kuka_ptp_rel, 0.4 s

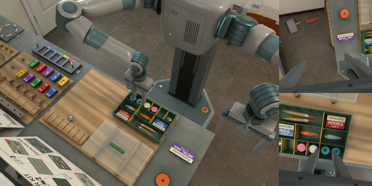R joints 103 20 -112 126 -91 69 -77, 438 -43 63, 0 0 -100, 1 -100 0, 44. L joints 105 69 -83 113 -77 107 -134, 494 422 258, 0 0 -100, 0 -100 0, 128. Torso joints 652. Base. Camera 975 352 1053, -46 -34 -82, -57 82 -1

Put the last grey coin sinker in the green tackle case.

R: PTP_REL {A1 1.77, A2 6.64, A3 -0.73, A4 -5.43, A5 3.77, A6 0.98, A7 -13.07}
R: GRIP(35.8)
